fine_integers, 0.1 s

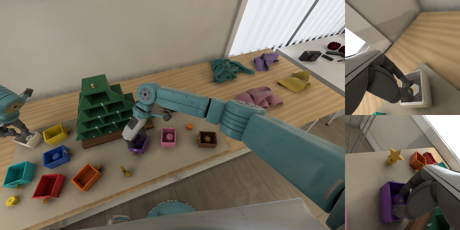R 408 103 803, -1 0 -100, -58 81 0, 12, tips 15 27 125, 16 64 126, 7 44 70. L 482 559 832, 0 3 -100, 9 -99 -3, 5, tips 15 -32 124, 16 -61 125, 6 -43 75. Base. Camera 156 -8 1313, 59 -7 -81, -12 -99 0
40753,10292,80341,9599,-29837,3,1212,1480,2688,12459,1551,6437,12553,667,4364,7043,48164,55851,83201,-31032,-1477,5,528,1512,-3206,12442,1554,-6140,12500,648,-4328,7452,0,0,0

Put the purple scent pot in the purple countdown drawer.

40753,10287,80284,9590,-29855,12,870,1487,2954,12432,1546,6103,12464,663,4372,7067,48161,55852,83203,-31031,-1477,4,559,1507,-3171,12385,1539,-6169,12506,568,-4322,7407,-1,2,0
